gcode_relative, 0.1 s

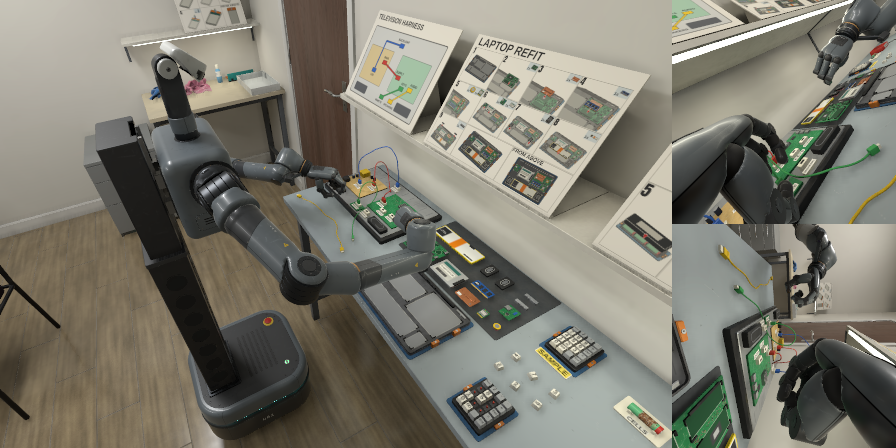R 604 -300 117, 71 30 -64, -24 95 19, 0, tips 13 47 105, 24 46 107, 6 44 75, -13 40 67. L 489 4 98, 31 -34 -89, -74 51 -45, 10, tips 17 -28 108, 26 -64 109, 6 -44 74, -13 -40 67. Base. Camera -11 -1042 877, 33 71 -62, 89 -46 -6

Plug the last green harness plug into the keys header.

T2 G91 G1 X1.2 Y-10.5 Z-2.2 A-0.3 B4.1 C0.3 S9.8
